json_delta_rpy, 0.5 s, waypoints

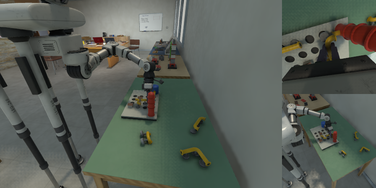R 622 84 82, -1 -27 -96, -7 -96 27, 15. Base. Camera 664 -664 538, -11 87 -47, 99 10 -3

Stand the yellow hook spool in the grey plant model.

{"arm": {"position": {"x": 0.0, "y": 0.9, "z": -8.5}, "rotation": {"roll": 0.0, "pitch": 0.0, "yaw": 0.5}, "grip": 0.00}}
